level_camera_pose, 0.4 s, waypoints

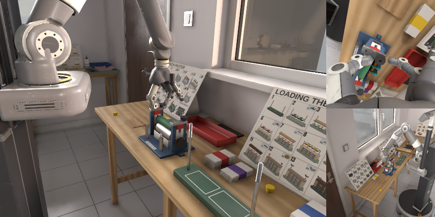R -4 323 987, 0 100 -1, 59 1 81, 38, tips 0 -32 157, 30 124 157, 0 29 160, -30 123 158. Base. Camera 463, 0 32 95, 100 -2 0
R499581497500600499559501581038t500500500i500500500m500500500r500500500 B500500500

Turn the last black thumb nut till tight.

R499581497500600500480500598038t500499500i500499500r500502498
